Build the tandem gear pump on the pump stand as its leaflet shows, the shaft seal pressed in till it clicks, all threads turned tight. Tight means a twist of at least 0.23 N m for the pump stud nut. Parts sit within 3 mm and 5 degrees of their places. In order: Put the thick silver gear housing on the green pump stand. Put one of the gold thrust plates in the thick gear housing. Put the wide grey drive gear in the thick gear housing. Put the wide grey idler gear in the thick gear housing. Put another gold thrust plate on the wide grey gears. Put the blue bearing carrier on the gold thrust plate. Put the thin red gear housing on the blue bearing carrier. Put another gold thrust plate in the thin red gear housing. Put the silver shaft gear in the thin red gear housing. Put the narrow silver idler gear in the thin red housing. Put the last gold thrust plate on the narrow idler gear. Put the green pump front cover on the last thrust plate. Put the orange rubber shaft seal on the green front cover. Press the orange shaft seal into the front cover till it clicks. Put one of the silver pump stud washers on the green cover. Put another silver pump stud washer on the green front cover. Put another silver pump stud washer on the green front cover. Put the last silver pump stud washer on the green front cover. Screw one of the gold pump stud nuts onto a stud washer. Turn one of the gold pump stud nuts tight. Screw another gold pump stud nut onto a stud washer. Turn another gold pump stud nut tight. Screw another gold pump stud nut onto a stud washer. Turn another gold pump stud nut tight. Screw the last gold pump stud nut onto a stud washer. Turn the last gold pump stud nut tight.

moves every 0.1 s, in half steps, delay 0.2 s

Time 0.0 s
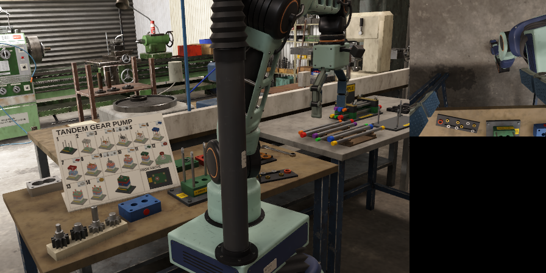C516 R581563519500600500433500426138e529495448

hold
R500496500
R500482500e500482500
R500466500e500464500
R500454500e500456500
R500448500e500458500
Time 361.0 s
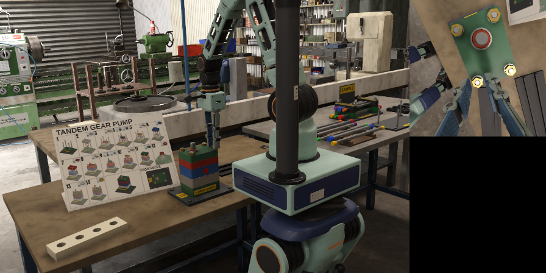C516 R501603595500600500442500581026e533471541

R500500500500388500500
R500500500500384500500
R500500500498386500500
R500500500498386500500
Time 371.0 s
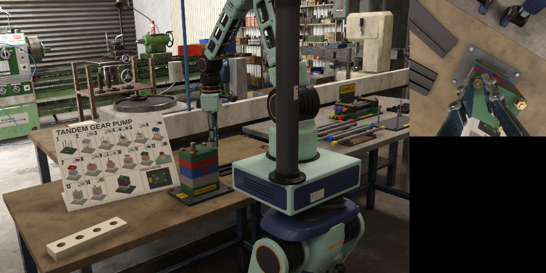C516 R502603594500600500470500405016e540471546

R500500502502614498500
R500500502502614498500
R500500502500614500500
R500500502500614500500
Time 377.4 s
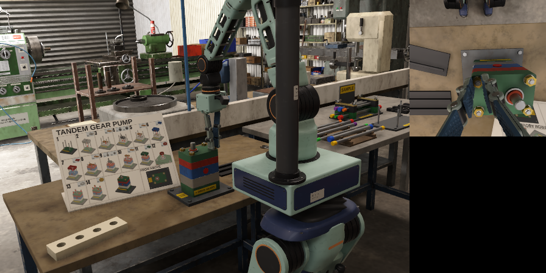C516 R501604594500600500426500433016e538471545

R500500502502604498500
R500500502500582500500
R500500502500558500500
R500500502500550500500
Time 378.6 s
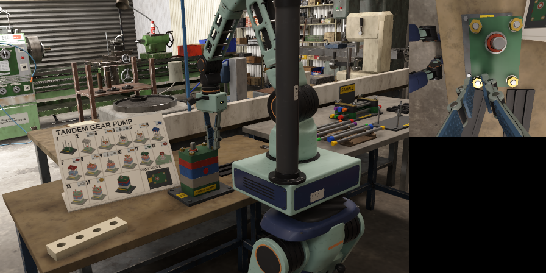C516 R501604594500600500429500570016e534471542

hold
hold
hold
hold
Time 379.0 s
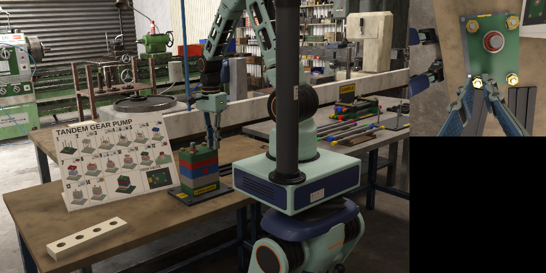C516 R501604595500600500430500571016e533471542

R500500500500508500500
R500500500500518500500
R500500500500518500500
R500500500500512500500
R500500500500508500500
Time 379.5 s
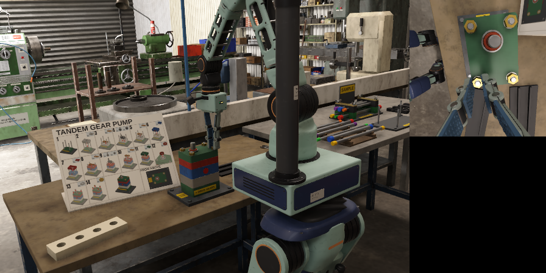C516 R501604595500600500434500575016e533471542

hold
hold
R500500500500502500510
R500500500500502500508
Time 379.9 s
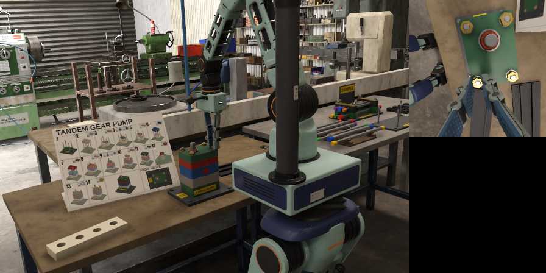C516 R501604595500600500437500578016e533471542

hold
hold
R500494500
R500484500
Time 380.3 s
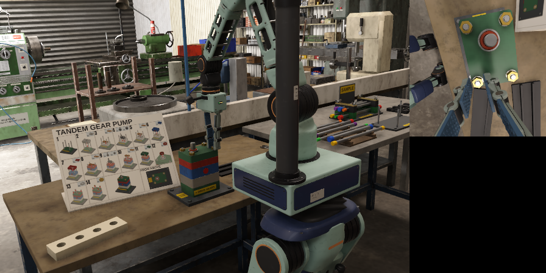C516 R501604595500600500438500578024e533471542

R500462500
R500440500
R508426489
R521426471
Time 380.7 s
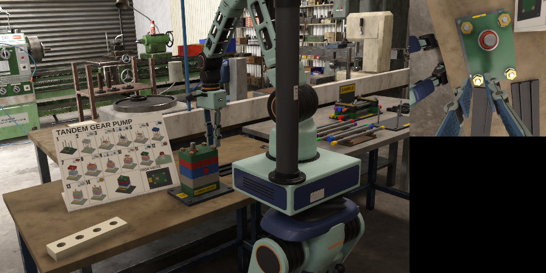C516 R501600595500600500438500578024e535470539

R530432457
R535444451
R530454459
R522470469
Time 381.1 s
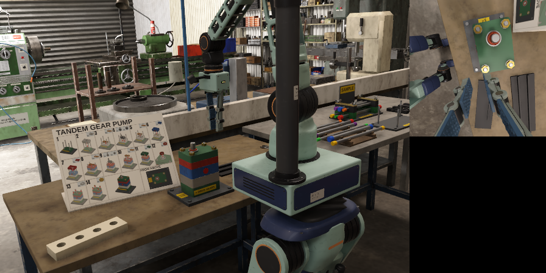C516 R505584589499600500438499578024e548466529

R511486484
hold
R500500500500500498500
hold
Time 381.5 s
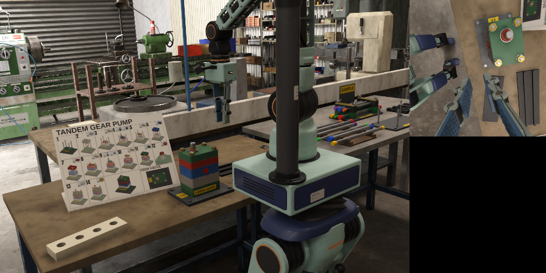C516 R510577582499600500438499578024e558466521

hold
hold
hold
hold
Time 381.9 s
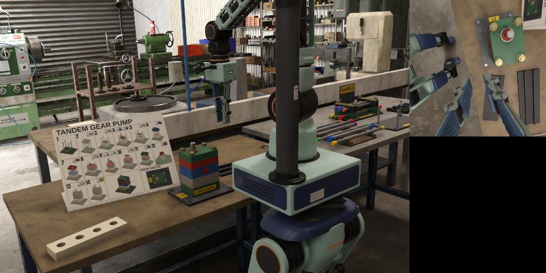C516 R510577582500600500438500578024e557466521

hold
hold
hold
hold
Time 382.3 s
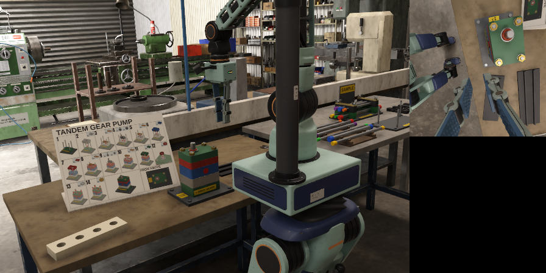C516 R510577582500600500438500578024e557466521

hold
hold
hold
hold
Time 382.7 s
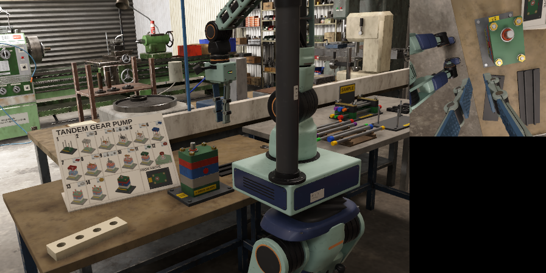C516 R510577582500600500438500578024e557466521

done
